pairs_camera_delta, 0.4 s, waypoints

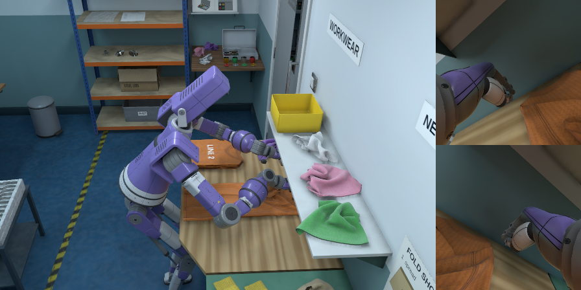R 402 242 1865, 45 73 52, 89 -40 -22, 0, tips 14 46 120, 24 52 126, 3 49 125, -13 52 122. L 390 122 2044, 45 73 52, -89 40 20, 0, tips 14 -43 122, 24 -52 126, 2 -52 126, -13 -53 122. Base. Camera 2141, 1 -83 -56

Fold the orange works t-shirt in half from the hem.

R: position x=+23 y=+18 z=+19 rotation rx=-0.4 ry=-4.1 rz=+8.7 grip=+44 thumb thumb_x=-1 thumb_y=-29 thumb_z=+3 index index_x=+0 index_y=+26 index_z=+2 middle middle_x=+0 middle_y=+27 middle_z=+2 ring ring_x=+0 ring_y=+22 ring_z=+0 | L: position x=+24 y=+22 z=+14 rotation rx=-0.9 ry=-8.8 rz=+5.1 grip=+41 thumb thumb_x=+1 thumb_y=+24 thumb_z=+2 index index_x=-2 index_y=-23 index_z=+0 middle middle_x=-1 middle_y=-23 middle_z=+0 ring ring_x=+1 ring_y=-22 ring_z=+0 | base forward=+0 left=+0 turn_left=+0.0
